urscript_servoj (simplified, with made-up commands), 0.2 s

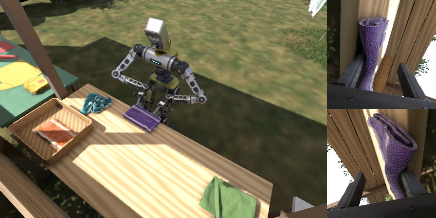R joints 52 24 -116 117 -41 -87 18, 379 7 849, 92 33 -20, -21 0 -98, 60. L joints 5 55 -68 128 -59 -65 10, 375 181 850, 98 -7 -21, 21 1 98, 60. Torso joints 405. Base. Camera 1099 672 1936, -57 -32 -75, -55 84 6
right: servoj([0.9084, 0.4115, -2.0288, 2.0408, -0.7105, -1.5150, 0.3148])
right: rq_move(116)
left: servoj([0.0834, 0.9586, -1.1794, 2.2335, -1.0332, -1.1353, 0.1680])
left: rq_move(116)
set_torso([0.405])
set_base([0.000, 0.000, 0.0000])

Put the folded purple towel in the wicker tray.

right: servoj([0.9205, 0.4151, -2.0139, 2.0198, -0.6962, -1.4838, 0.3233])
left: servoj([0.1060, 0.9492, -1.1652, 2.2122, -1.0055, -1.1139, 0.1631])
set_base([0.000, 0.000, -0.0001])
